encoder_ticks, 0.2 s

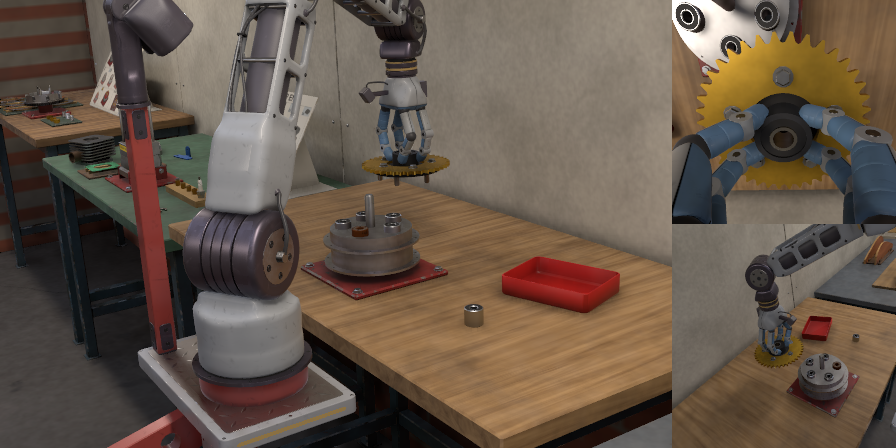R joints -30 20 93 0 67 -60, 777 272 1034, -1 0 -100, 0 100 0, 25, tips 20 -20 145, 18 21 145, -18 23 146, -18 -24 146. Torso joints 332. Camera -155 -1087 1398, 47 83 -29, 86 -51 -6
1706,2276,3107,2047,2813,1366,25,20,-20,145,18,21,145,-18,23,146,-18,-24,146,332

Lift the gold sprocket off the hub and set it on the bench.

1707,2360,3029,2045,2803,1366,10,19,3,134,19,-14,127,-17,-15,126,-17,15,126,332
